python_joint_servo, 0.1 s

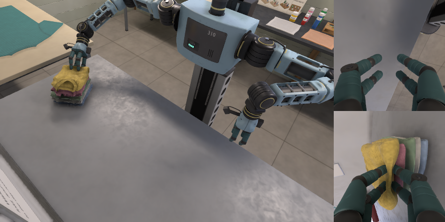R joints 71 98 -101 86 -7 40 -102, 473 -496 109, 73 47 -50, -42 -27 -87, 1, tips 19 -8 131, 19 9 133, -19 9 132, -19 -8 133. L joints 91 97 -90 137 -90 90 -125, 318 339 151, 1 0 -100, -97 -26 -1, 27, tips 19 22 131, 19 -21 131, -19 -21 131, -19 21 131. Torso joints 680. Base. Camera 886 377 787, -56 -38 -74, -63 77 9
right.servo_j([1.244, 1.702, -1.768, 1.497, -0.128, 0.698, -1.773])
right.gripper.move(0.001)
right.move_thumb(0.019, -0.008, 0.131)
right.move_index(0.019, 0.009, 0.133)
right.move_middle(-0.019, 0.009, 0.132)
right.move_ring(-0.019, -0.008, 0.133)
left.servo_j([1.581, 1.694, -1.574, 2.389, -1.571, 1.573, -2.187])
left.gripper.move(0.027)
left.move_thumb(0.019, 0.022, 0.131)
left.move_index(0.019, -0.021, 0.131)
left.move_middle(-0.019, -0.021, 0.131)
left.move_ring(-0.019, 0.021, 0.131)
torso.move(0.680)
base.move(0.000, 0.000, 0.000)

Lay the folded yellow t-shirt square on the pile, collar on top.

right.servo_j([1.245, 1.710, -1.756, 1.508, -0.143, 0.696, -1.755])
right.gripper.move(0.000)
right.move_thumb(0.018, 0.032, 0.096)
right.move_index(0.019, -0.043, 0.070)
right.move_middle(-0.019, -0.043, 0.072)
right.move_ring(-0.019, 0.044, 0.071)
left.move_index(0.019, -0.022, 0.131)
left.move_middle(-0.019, -0.022, 0.131)
left.move_ring(-0.019, 0.022, 0.131)
